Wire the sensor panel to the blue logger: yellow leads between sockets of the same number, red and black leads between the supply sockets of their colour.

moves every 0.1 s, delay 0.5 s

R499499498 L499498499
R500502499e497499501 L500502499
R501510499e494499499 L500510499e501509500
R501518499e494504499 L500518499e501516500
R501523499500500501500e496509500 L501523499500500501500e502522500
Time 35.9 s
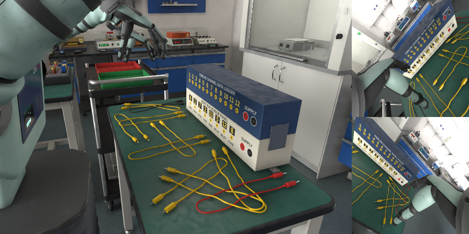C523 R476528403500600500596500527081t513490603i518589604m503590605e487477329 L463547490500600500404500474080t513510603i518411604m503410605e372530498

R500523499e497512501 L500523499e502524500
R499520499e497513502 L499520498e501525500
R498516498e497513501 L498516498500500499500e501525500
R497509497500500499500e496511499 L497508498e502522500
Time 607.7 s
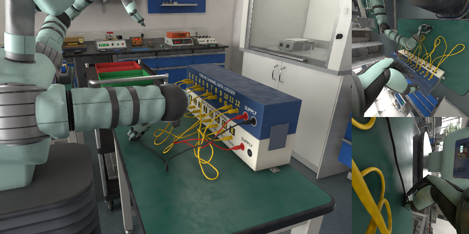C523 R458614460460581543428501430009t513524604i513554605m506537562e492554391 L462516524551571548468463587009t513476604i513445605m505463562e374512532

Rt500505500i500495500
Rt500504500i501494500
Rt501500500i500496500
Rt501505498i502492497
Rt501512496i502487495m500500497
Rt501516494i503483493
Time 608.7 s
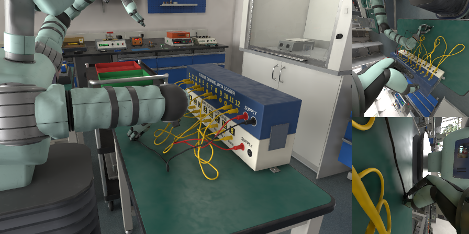C523 R458614460460581542428501430003t513529605i513552606m506537562e492554391 L462516524551571548468463587009t513476604i513445605m505463562e374512532

R500500499
R500497499i503483494m500500498
R500492499
R499483499t501512496i502486495m500500498
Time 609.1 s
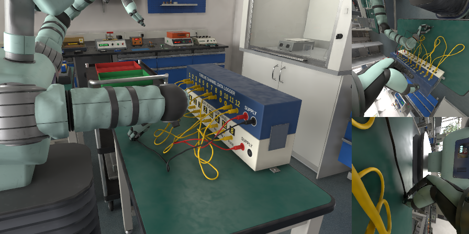C523 R458614460460581542428501430001t513531604i513551605m506537559e492554391 L462516524551571548468463587009t513476604i513445605m505463562e374512532

R499477498t501508498i502491497m500500498
R498473495500503500500t501506498i501492497
R498472491500508500500 L499498498
R499475484500512501500
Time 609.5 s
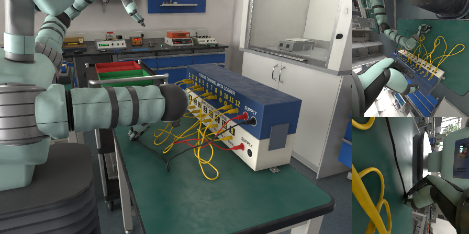C523 R458614460460581542428501430001t513531604i513551605m506537556e492554391 L462516524551571548468463587009t513476604i513445605m505463562e374512532

R501477476499515501500t501508498i501493498
R503480467499516501500t501510497i501491497
R505483461500517501500t502511497i502490497
R507484456500517501500t501512496i502488496e509489441
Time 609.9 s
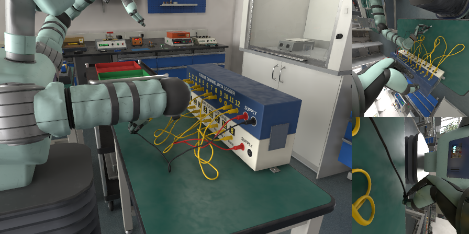C523 R458605460461581543427502432002t513530604i513550606m506537554e494549389 L462516524551571548468463587009t513476604i513445605m505463562e374512532

R508485453500517501500t501514495i502486495e503488438
R509487453499517501500t502515495i503484494e497490437
R510488454499517501500t502516494e491491438
R513491455500517501500e485492439
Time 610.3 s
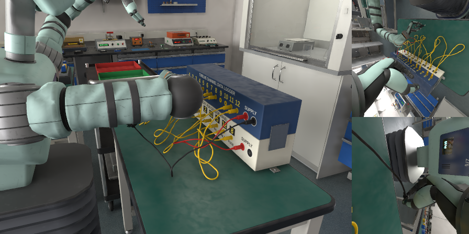C523 R459595450471582550414501449002t513530604i513550605m506537553e500544372 L462516524551571548468463587009t513476604i513445605m505463562e374512532

R517495458500518501500t502515494i501484493m500501499e479492441
R521498461499518501500
R522501462499518501500
R523503463500518501500
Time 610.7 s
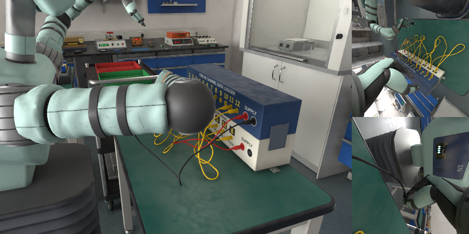C523 R462589431485581556403500474001t513530604i513550605m506537553e501539344 L462516524551571548468463587009t513476604i513445605m505463562e374513532

R524502464500518500500
R525503467499518500500
R527504471500518500500
R531505478500518500500t504516494i503485494
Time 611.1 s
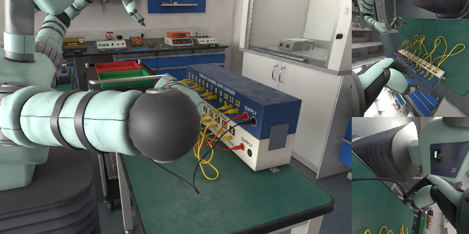C523 R470587413500581558400499502001t512531604i513550605m506538553e491535318 L462516524551571548468463587009t513476604i513445605m505463562e374512532

R534506484500518500500
R537507489500519500500t503513495i502487495
R538507493500519500500t503515495i502485495
R538507496500518500500t503516494i502484494
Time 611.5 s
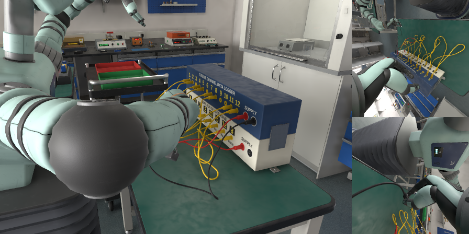C523 R481588397516581556405498530001t512530604i513550605m506538552e477532301 L462516524551571548468463587009t513476604i513445605m505463562e374512532

R538508500500518500500
R538509507500519500500
R537509515500519500500
R536509524501518500500e525506523
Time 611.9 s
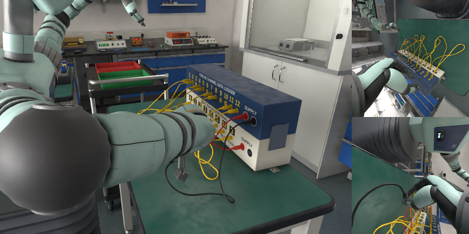C523 R497592388530581550417497555001t513530604i514550605m506538552e471532296 L462516524551571548468463587009t513476604i513445605m505463562e374512532

R534510530501518500500
R530509534501516499500
R525506535501513499500
R518504532501509500500
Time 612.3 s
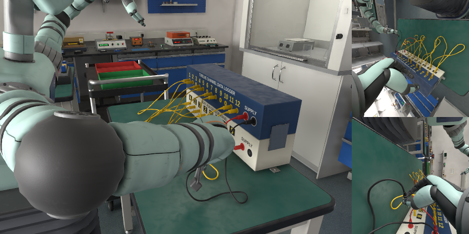C523 R514596388542581540435497576001t514531604i513550605m506538552e474534298 L462516524551571549468463587009t513476604i513445605m505463562e374512532

R512502528500505500500
R506500519500502499500t501515494
R502499511500501499500
R500499505t500511497i502488496
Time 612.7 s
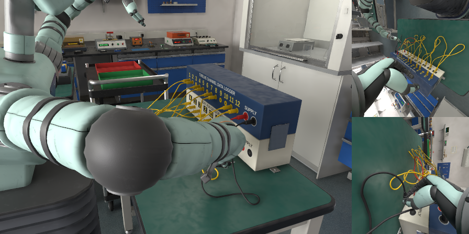C523 R531601399551582528457495590001t514531604i513550605m506538552e485536309 L463516524551571549468463587009t513476604i513445605m505463562e374512532

Rt499506498i501492497
R499498500t500507498
Rm500499501
hold
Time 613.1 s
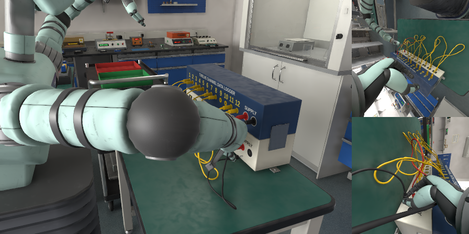C523 R538603410553582524466495594001t514531604i513550605m506538552e493535321 L462516524551571549468463587009t513476604i513445605m505463562e374512532

hold
hold
R499498500
hold
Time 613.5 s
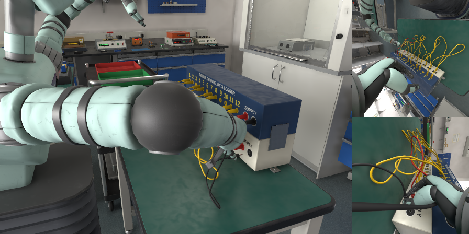C523 R538603412553581523466495594002t513530604i513550605m506538552e493534323 L462516524551571549468463587009t513476604i513445605m505463562e374512532

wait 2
R501499501500501500500
R504498502
R507498502500502500500
R509498502500503500500
R509498503
R507498503
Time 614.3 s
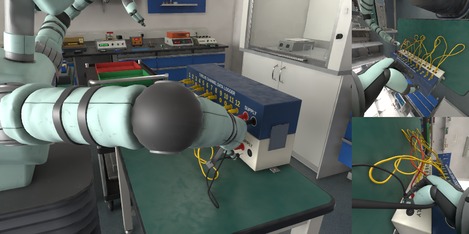C523 R538603412553581524466495594002t513530604i513550605m506537553e493534323 L462516524551571548468463587009t513476604i513445605m505463562e374512532

R505498501
R503498501
hold
hold
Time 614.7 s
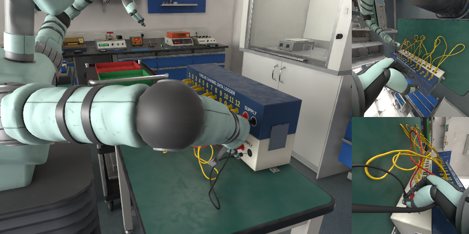C523 R541603413554581522469495595002t513530604i513550605m506537553e494534325 L462516524551571549468463587009t513476604i513445605m505463562e374512532

Rt500509497i501490497
Rt500508498i501492498
Ri501491497
Rt500511496i502488496
